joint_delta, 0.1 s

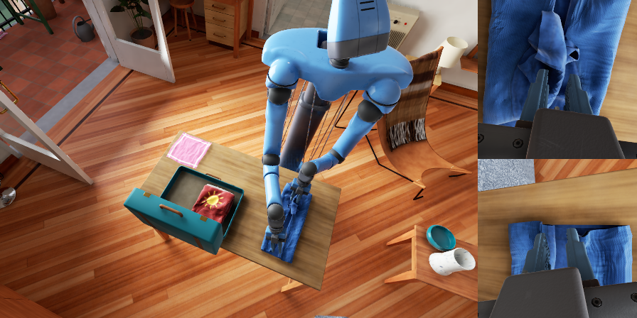R joints -11 25 82 8 -73 16, 689 -62 44, 52 24 -82, 0 -96 -29, 22. L joints -40 0 123 -10 -106 26, 402 -4 53, 34 -6 -94, -17 -99 0, 22. Torso joints 599. Base. Camera 998 -238 1310, -52 -8 -85, -22 97 4

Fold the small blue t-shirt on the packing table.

R500500502500498500500 L500501502500498500500 B500500500
